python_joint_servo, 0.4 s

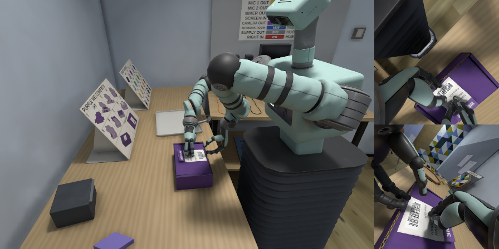R joints 60 52 -64 114 81 -41 12, 434 -12 76, 2 28 -96, 33 91 27, 0, tips 11 37 101, 20 41 105, 2 43 104. L joints 121 16 -109 124 88 -82 -13, 368 -11 97, 90 4 -43, 43 2 90, 23, tips 13 -23 104, 18 -56 105, 3 -62 107. Torso joints 212. Base. Camera 509 669 590, -8 -87 -48, -99 10 -2
right.servo_j([1.053, 0.904, -1.114, 1.995, 1.414, -0.707, 0.202])
right.gripper.move(0.000)
right.move_thumb(0.011, 0.037, 0.101)
right.move_index(0.020, 0.041, 0.105)
right.move_middle(0.002, 0.043, 0.104)
left.servo_j([2.107, 0.273, -1.904, 2.159, 1.541, -1.425, -0.233])
left.gripper.move(0.023)
left.move_thumb(0.013, -0.023, 0.104)
left.move_index(0.018, -0.056, 0.105)
left.move_middle(0.003, -0.062, 0.107)
torso.move(0.212)
base.move(0.000, 0.000, 0.000)

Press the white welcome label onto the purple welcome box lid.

right.servo_j([1.008, 0.918, -1.112, 2.078, 1.321, -0.730, 0.301])
right.move_thumb(0.012, 0.037, 0.101)
right.move_middle(0.003, 0.042, 0.105)
left.servo_j([2.226, 0.248, -1.960, 2.161, 1.711, -1.504, 0.057])
left.gripper.move(0.020)
left.move_index(0.018, -0.055, 0.106)
left.move_middle(0.003, -0.056, 0.105)
